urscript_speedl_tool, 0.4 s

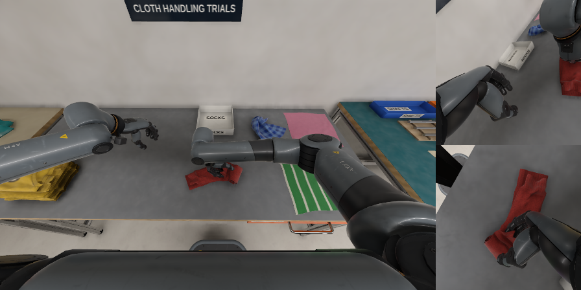R 39 602 317, 81 59 -7, -58 81 4, 51, tips 17 13 124, 27 80 125, 6 80 124, -16 80 121. L -275 447 368, 0 100 1, -45 1 -89, 36, tips 17 -21 123, 26 -73 125, 6 -73 125, -15 -73 121. Base. Head 0 52. Camera 1456, 0 79 62, 100 0 0

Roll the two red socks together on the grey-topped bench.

speedl(in_tool([0.001, 0.010, -0.043, -0.14, 0.01, -0.01]), a=5) # right
rq_move(121) # right
set_thumb([0.000, 0.000, 0.000]) # right
set_index([0.000, 0.000, 0.000]) # right
set_middle([0.000, 0.000, 0.000]) # right
set_ring([0.000, 0.000, 0.000]) # right
speedl(in_tool([0.000, 0.000, 0.000, 0.00, 0.00, 0.00]), a=5) # left
rq_move(158) # left
set_thumb([0.000, 0.000, 0.000]) # left
set_index([0.000, 0.000, 0.000]) # left
set_middle([0.000, 0.000, 0.000]) # left
set_ring([0.000, 0.000, 0.000]) # left
set_base([0.000, 0.000, 0.000])
set_head([0.00, 0.00])
